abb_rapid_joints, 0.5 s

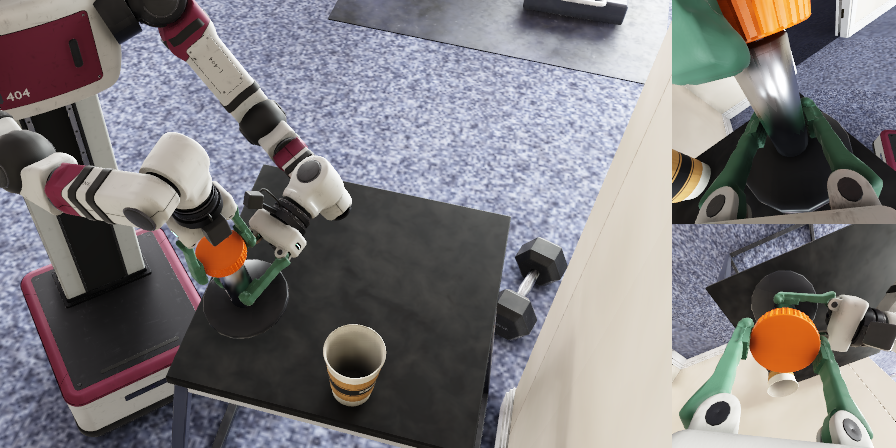R joints 87 -8 32 -155 104 24, 520 118 961, 0 20 -98, -19 96 20, 72. L joints 24 26 74 -90 74 -79, 521 133 872, 34 -87 -36, -94 -33 -9, 39. Torso joints 671. Camera 1188 -102 1857, -55 34 -77, 50 87 2
T_ROB_R: MoveAbsJ [86.7,-8.2,31.5,-154.8,103.7,23.8], vmax, fine, tool0;
T_ROB_R: g_MoveTo 72.4;
T_ROB_L: MoveAbsJ [24.4,26.1,74.2,-89.9,73.7,-78.5], vmax, fine, tool0;
T_ROB_L: g_MoveTo 38.7;
Set_torso [670.9];

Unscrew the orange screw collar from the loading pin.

T_ROB_R: MoveAbsJ [85.5,-8.2,34.3,-154.9,105.4,-33.4], vmax, fine, tool0;
T_ROB_R: g_MoveTo 63.3;
T_ROB_L: MoveAbsJ [24.4,26.3,74.4,-89.6,73.7,-77.4], vmax, fine, tool0;
T_ROB_L: g_MoveTo 0.0;
